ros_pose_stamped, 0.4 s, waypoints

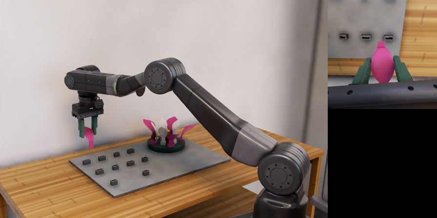R 734 345 929, 7 2 -100, -26 96 0, 42. Base. Camera -652 755 1430, 85 -45 -27, -47 -88 1
pose: {position: {x: 0.7344, y: 0.3445, z: 0.9291}, orientation: {x: -0.133, y: 0.990, z: 0.004, w: 0.037}}
gripper: {position: 0.0424}
base: {forward: 0.0000, left: 0.0000, turn_left: 0.000}

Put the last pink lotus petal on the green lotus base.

pose: {position: {x: 0.7353, y: 0.2431, z: 0.9623}, orientation: {x: -0.401, y: 0.915, z: 0.020, w: 0.040}}
gripper: {position: 0.0397}
base: {forward: -0.0001, left: 0.0001, turn_left: 0.000}
